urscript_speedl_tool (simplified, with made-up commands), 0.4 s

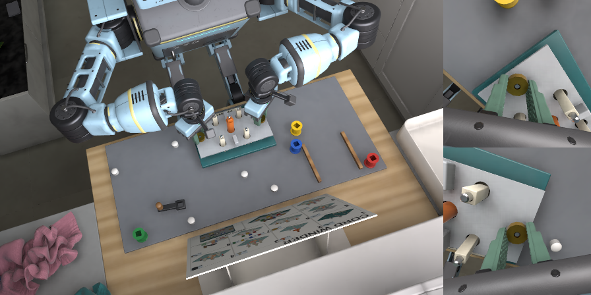R -145 1002 555, 2 100 -1, -67 0 -74, 27. L 41 1003 614, 0 100 1, -54 0 -84, 27. Base. Camera 1062, -7 89 46, 100 8 0

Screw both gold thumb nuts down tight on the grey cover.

right: speedl(in_tool([0.000, 0.001, 0.001, 0.00, 0.00, 2.13]), a=5)
right: rq_move(255)
left: speedl(in_tool([-0.001, 0.000, 0.000, -0.01, 0.00, 2.14]), a=5)
left: rq_move(255)
set_base([0.000, 0.000, 0.000])
